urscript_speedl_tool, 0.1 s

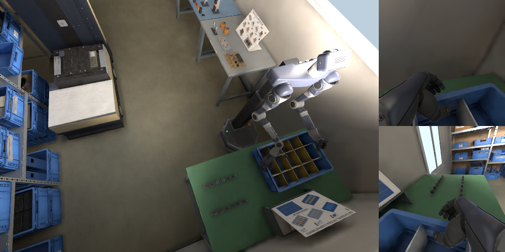R 794 1388 204, 22 73 -64, -94 0 -33, 39, tips 15 20 124, 21 74 125, 4 74 125, -12 75 121, -28 76 109. L 1347 1386 397, 22 73 -65, -94 0 -33, 39, tips 15 -20 124, 21 -74 125, 4 -74 125, -12 -74 122, -28 -77 109. Base. Camera 2326, 7 92 39, 100 -8 0

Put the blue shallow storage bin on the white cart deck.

speedl(in_tool([-0.024, 0.002, 0.022, 0.00, 0.00, 0.00]), a=5) # right
rq_move(151) # right
set_thumb([0.000, 0.000, 0.000]) # right
set_index([0.000, 0.000, 0.000]) # right
set_middle([0.000, 0.000, 0.000]) # right
set_ring([0.000, 0.000, 0.000]) # right
set_little([0.000, 0.000, 0.000]) # right
speedl(in_tool([-0.021, 0.003, 0.025, 0.00, 0.00, 0.00]), a=5) # left
rq_move(151) # left
set_thumb([0.000, 0.000, 0.000]) # left
set_index([0.000, 0.000, 0.000]) # left
set_middle([0.000, 0.000, 0.000]) # left
set_ring([0.000, 0.000, 0.000]) # left
set_little([0.000, 0.000, 0.000]) # left
set_base([0.000, 0.000, 0.00])
